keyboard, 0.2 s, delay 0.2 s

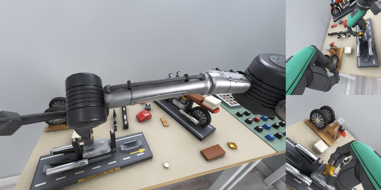R -135 301 235, -2 100 2, -43 -2 90, 23, tips 15 25 125, 24 64 125, 7 62 125, -10 43 56, -22 42 51. L -375 129 164, 0 100 -1, -65 0 -76, 0, tips 15 -39 123, 18 -50 125, 6 -44 68, -10 -41 61, -22 -41 55. Base. Camera 423, 4 54 84, 100 -7 0

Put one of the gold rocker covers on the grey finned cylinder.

R> f3 x16 thumb 0 3 -2 index 0 -1 -1 middle 0 -1 -1
